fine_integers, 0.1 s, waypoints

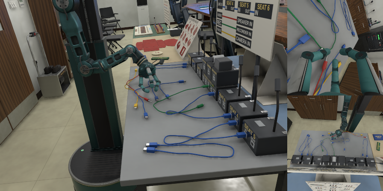R 248 376 71, 83 15 -54, 42 -81 42, 30, tips 0 -24 153, 20 11 152, -20 11 153. Base. Camera 1254 387 508, -90 -5 -43, -1 99 -10
24825,37640,7141,24648,8976,14107,2981,0,-2383,15262,1982,1145,15212,-1982,1145,15263,0,0,0

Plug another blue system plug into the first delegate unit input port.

18630,38916,5334,24689,8781,14048,2976,0,-2354,15174,1912,1027,15225,-2013,1153,15196,-6,-1,2
